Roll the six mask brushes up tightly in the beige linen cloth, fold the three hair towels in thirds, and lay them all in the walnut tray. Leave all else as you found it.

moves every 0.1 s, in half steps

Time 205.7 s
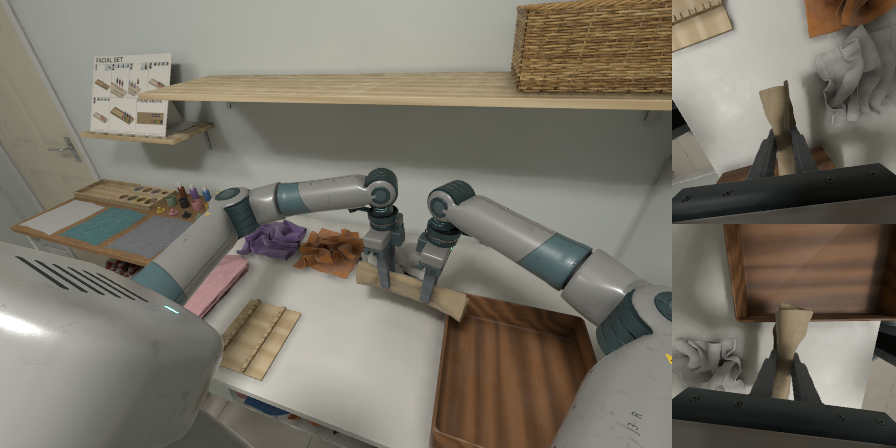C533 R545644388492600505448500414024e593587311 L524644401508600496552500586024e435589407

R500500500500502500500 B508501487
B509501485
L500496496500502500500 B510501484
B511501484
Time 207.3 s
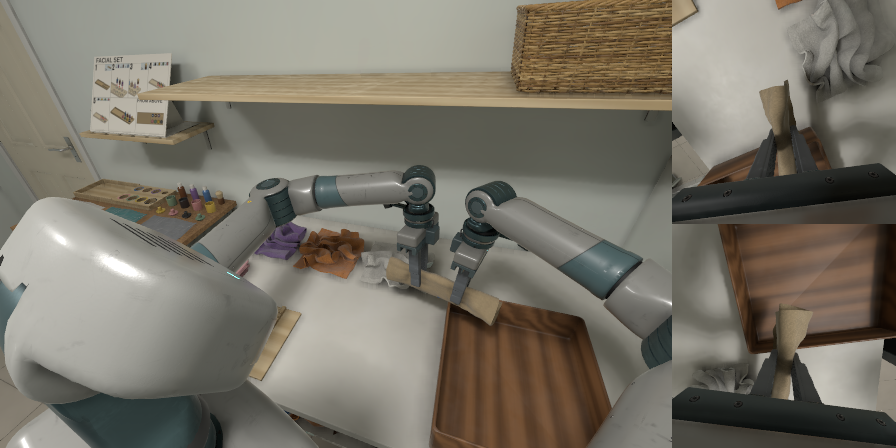C533 R563645386493600505439500421024e602587304 L543645401507600495561500579024e455589416

hold
hold
Re498492501
Re497466500
Re494442499
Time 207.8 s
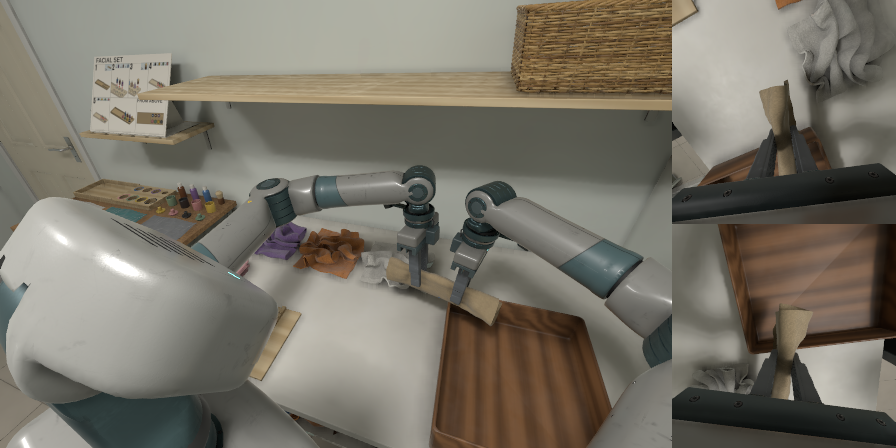C533 R563645386493600505439500421024e602585304 L543645401507600495561500579024e455589416

Re492430499
Re487424500
Re484424499
Re480424503
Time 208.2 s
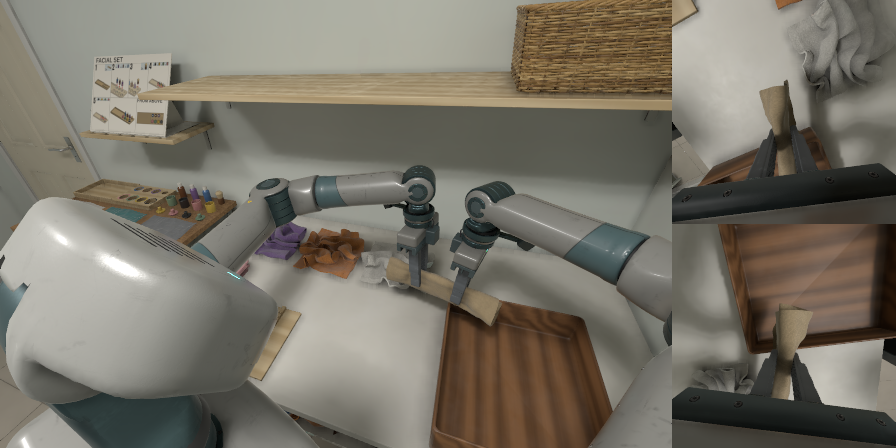C533 R563645386493600505439500421024e600572303 L543645401507600495561500579024e455589416

Re475424504
Re472426506
Re468426507
Re469438508
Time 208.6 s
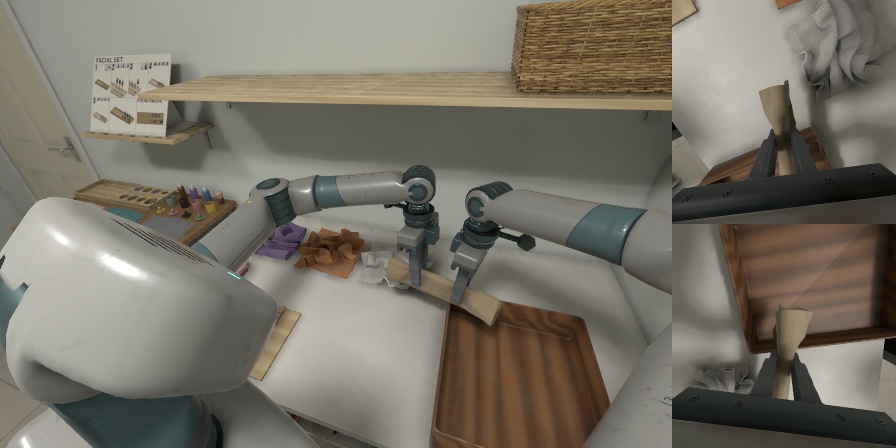C533 R563645386493600505439500421021e596559303 L543645401507600495561500579019e455589416

R498498497500500500504 L499498498500500500504
hold
R499498498500500500504 L499498498500500500504
R499498498500500500504
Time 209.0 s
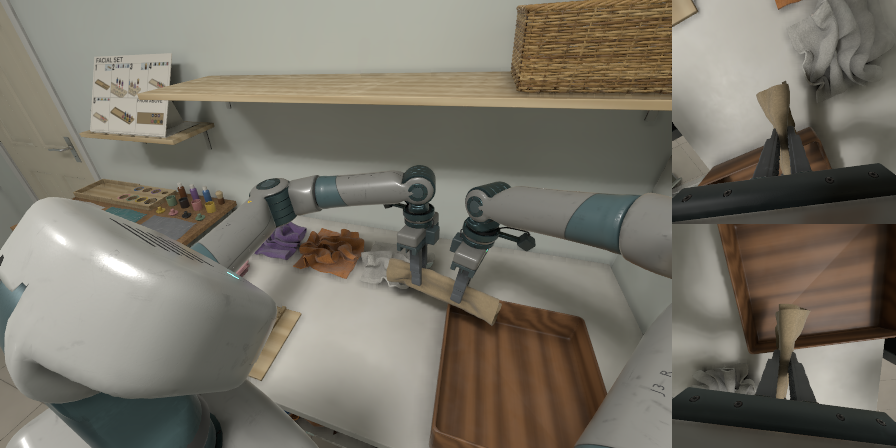C533 R563645386493600505439500421015e594554304 L543645401507600495561500579014e455589416

R499496498500500500504
hold
hold
R499498498
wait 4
R502498493500498500500 L502498496500498500500
